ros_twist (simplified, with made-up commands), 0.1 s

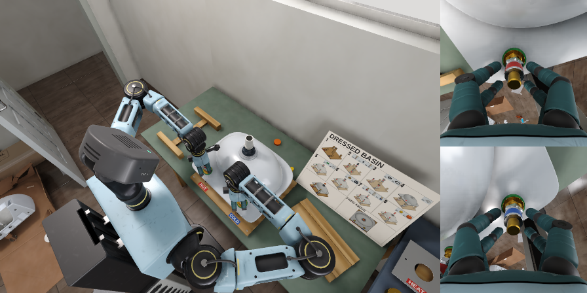R 326 -98 158, 0 0 -100, -62 -79 0, 38, tips 19 -27 131, 19 27 131, -19 27 131, -19 -27 131. L 324 119 156, 0 0 -100, -35 -94 0, 38, tips 19 27 131, 19 -27 131, -19 -27 131, -19 27 131. Base. Camera 86 -344 1013, 35 47 -81, 73 -68 -7

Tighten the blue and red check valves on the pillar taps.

right_twist: {linear: {x: -0.007, y: -0.040, z: 0.001}, angular: {x: 0.00, y: 0.00, z: 2.17}}
right_gripper: {position: 0.038}
right_thumb: {thumb_x: 0.000, thumb_y: 0.000, thumb_z: 0.000}
right_index: {index_x: 0.000, index_y: 0.000, index_z: 0.000}
right_middle: {middle_x: 0.000, middle_y: 0.000, middle_z: 0.000}
right_ring: {ring_x: 0.000, ring_y: 0.000, ring_z: 0.000}
left_twist: {linear: {x: 0.006, y: -0.038, z: 0.007}, angular: {x: 0.00, y: 0.00, z: 2.20}}
left_gripper: {position: 0.038}
left_thumb: {thumb_x: 0.000, thumb_y: 0.000, thumb_z: 0.000}
left_index: {index_x: 0.000, index_y: 0.000, index_z: 0.000}
left_middle: {middle_x: 0.000, middle_y: 0.000, middle_z: 0.000}
left_ring: {ring_x: 0.000, ring_y: 0.000, ring_z: 0.000}
cmd_vel: {linear: {x: 0.000, y: 0.000}, angular: {z: 0.00}}
